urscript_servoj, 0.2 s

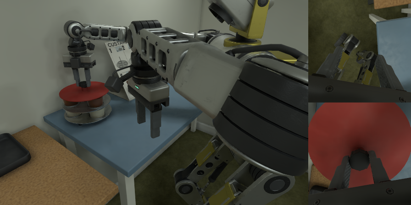R joints 94 20 -82 52 -92 99 129, 586 -171 146, 0 1 -100, -99 12 0, 32. L joints 120 57 -100 128 -67 92 -81, 322 196 182, 0 0 -100, 48 -88 0, 60. Torso joints 349. Base. Camera 317 615 463, -2 -89 -46, -100 3 0
servoj([1.6466, 0.3547, -1.4385, 0.9152, -1.6059, 1.7361, 2.2563]) # right
rq_move(180) # right
servoj([2.0984, 0.9918, -1.7397, 2.2280, -1.1730, 1.6132, -1.4198]) # left
rq_move(117) # left
set_torso([0.349])
set_base([0.000, 0.000, 0.0000])

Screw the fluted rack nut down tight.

servoj([1.6464, 0.3532, -1.4385, 0.9129, -1.6063, 1.7364, 2.2382]) # right
rq_move(203) # right
servoj([2.0984, 0.9909, -1.7397, 2.2276, -1.1730, 1.6131, -1.4194]) # left
set_base([0.000, 0.000, -0.0002])
